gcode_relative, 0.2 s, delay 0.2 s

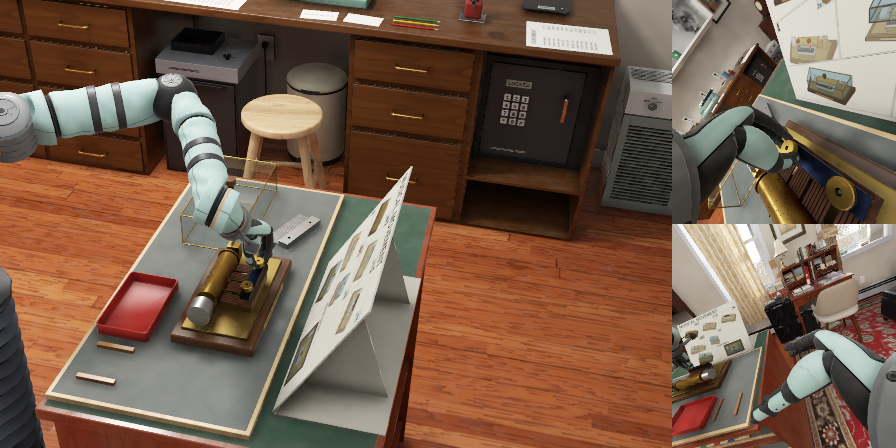R 411 -134 1013, -5 91 -41, 99 1 -11, 81, tips 13 -10 103, 18 89 104, 3 90 105. L 492 461 898, -1 0 -100, 5 -100 0, 15, tips 13 -27 104, 18 -55 105, 3 -55 106. Base. Camera 1328 -485 1894, -46 67 -58, 81 59 4

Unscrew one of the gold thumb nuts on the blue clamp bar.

T1 G91 G1 X-0.4 Y0.0 Z0.1
T2 G91 G1 X-0.7 Y1.4 Z0.7 A0.1 B-0.1 C4.4 S0.6
T2 M100 (thumb) -0.2 -1.0 -0.5
